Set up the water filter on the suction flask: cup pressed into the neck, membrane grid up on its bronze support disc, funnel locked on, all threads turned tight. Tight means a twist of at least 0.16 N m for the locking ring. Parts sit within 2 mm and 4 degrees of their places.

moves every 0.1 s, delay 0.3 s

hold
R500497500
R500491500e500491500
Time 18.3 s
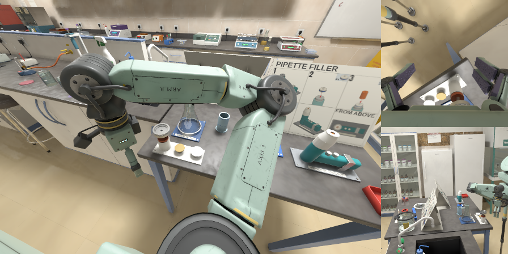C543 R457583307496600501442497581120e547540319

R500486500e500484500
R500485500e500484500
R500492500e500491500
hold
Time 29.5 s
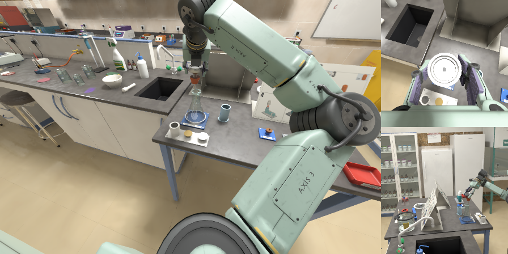C543 R507546387501576565600500498058e570540299

R500518500
R500514499
R500512499
R500507500
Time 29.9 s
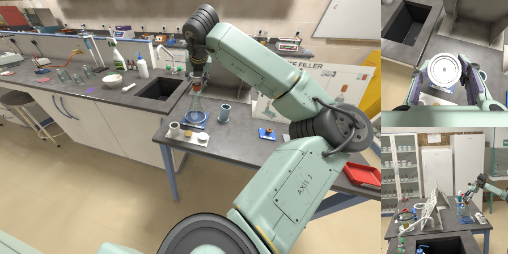C543 R508555389501575566600500498058e573547299

hold
hold
hold
hold
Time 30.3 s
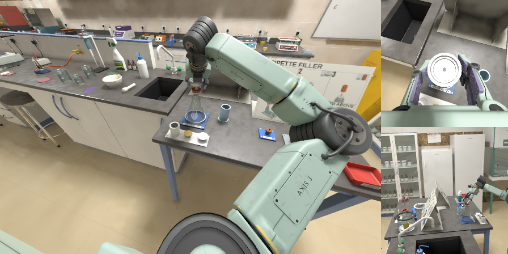C543 R508559389501576565600500498058e575549299

hold
R500500501
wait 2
R500503501
R500506501
R500509501
R500512501
R500513501
hold
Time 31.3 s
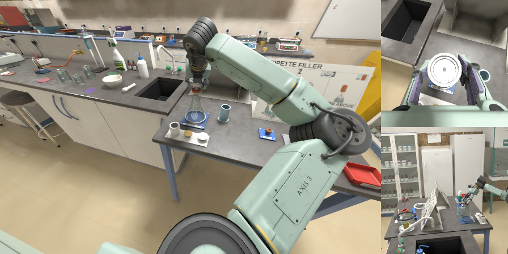C543 R508560389501575566600500498058e575549299

R500508502
R500504501
R500501501
R500498501
R500497501
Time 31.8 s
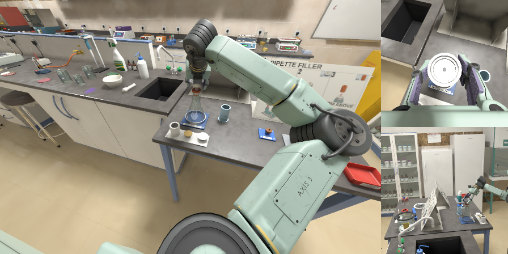C543 R508560389501575566600500498058e575550299

hold
hold
hold
hold
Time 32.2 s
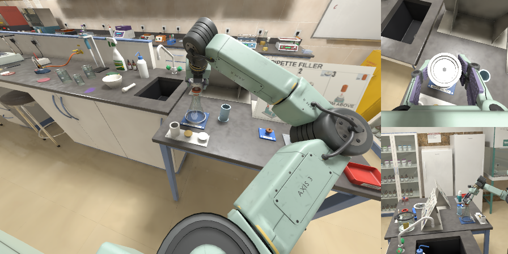C543 R508560389501575566600500498058e575549299

R500498501
R500500501500500500518
hold
hold
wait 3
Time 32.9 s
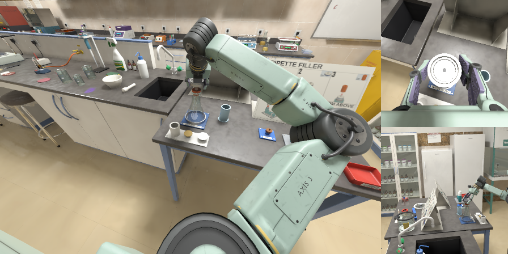C543 R508560389501575566600500498066e575549299

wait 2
R500491493
R499482484500499500480
R499479475498498499500
R498482469496495498500
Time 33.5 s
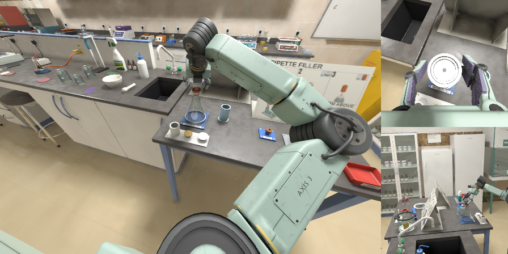C543 R508560389501575566600500498076e575549299

R496493468492491497500
R494505469489488496500
R493512471488487495500
R493516472488486495500
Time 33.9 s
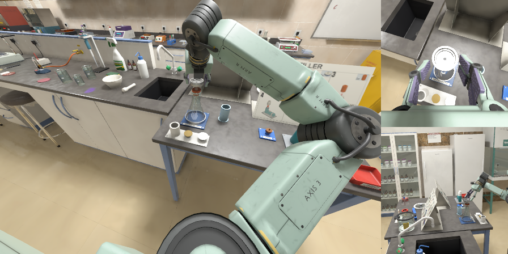C543 R508552379500577564600499502060e576545295

R494519476488486495500e500509506
R495523481487485495500
R494527485487485495500
R494530488487486495500e498503504
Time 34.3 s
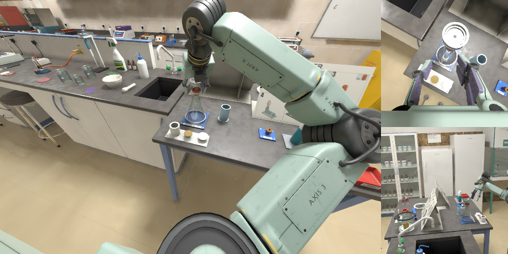C543 R505556367495586551598494521056e577545294

R495531490488486495500e498497501
R496531491488486495500
R495531491488486495500
R495532492488486495500e494503509
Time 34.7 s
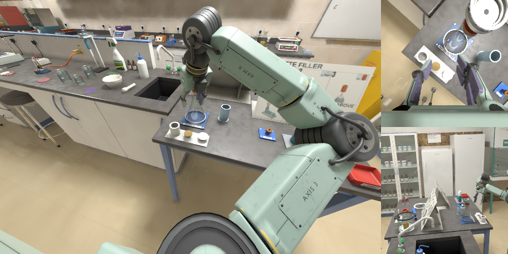C543 R503567360492594533590493542056e576549297

R496530493489487495500e494495505
R496527493490488496500e494499507
R496522494492491497500
R498515496494494498500
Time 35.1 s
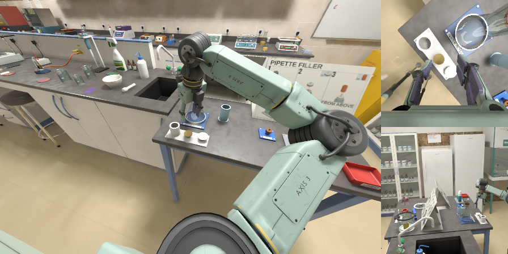C543 R501581356495599514579495561056e575550300

hold
R500501499
R500500500
hold
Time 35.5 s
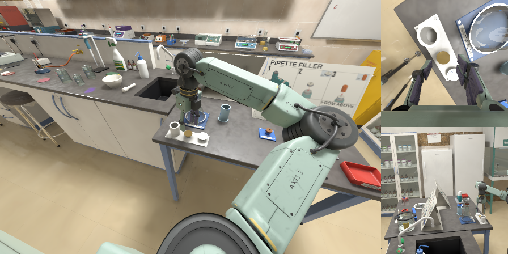C543 R499590353499600502569500572056e572551303

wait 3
R500508500500500500494
R499516500
R499519500
R499516500
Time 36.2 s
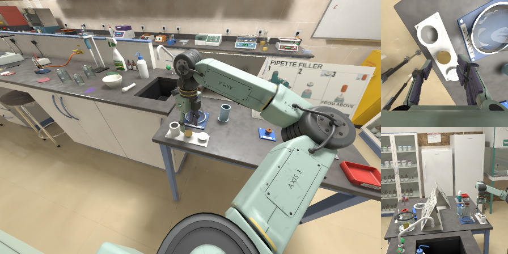C543 R499590353499600501569500572056e572551303

R500513499
R500511499
R500506500
hold
